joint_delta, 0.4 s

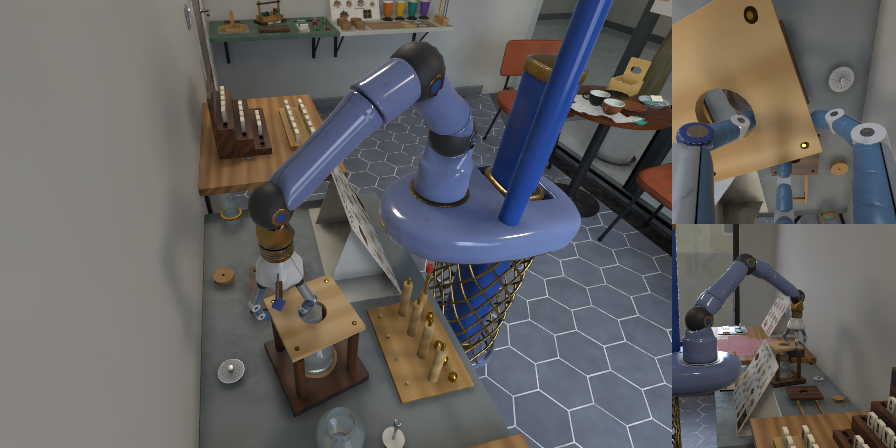R joints -44 45 -19 83 16 56 57, 514 287 192, -1 0 -100, 81 -58 -1, 62, tips 0 -38 146, 34 20 146, -34 20 146. Torso joints 587. Base. Camera 522 784 815, -17 -75 -64, -98 20 2

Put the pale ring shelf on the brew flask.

R503508504504504488497485t500520494i477484491m523484491
